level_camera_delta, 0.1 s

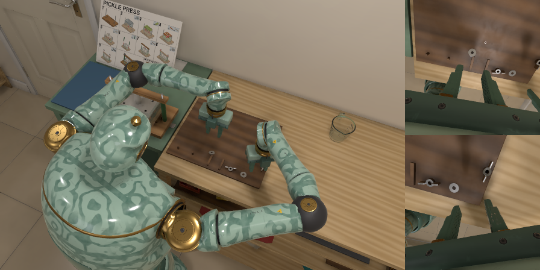R 227 1027 608, -1 100 -1, 99 1 11, 42. L 64 968 725, -1 100 0, 92 1 -40, 34. Base. Camera 1123, 2 81 59, 100 -2 0

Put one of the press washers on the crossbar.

R500500500 L498541498500500500500
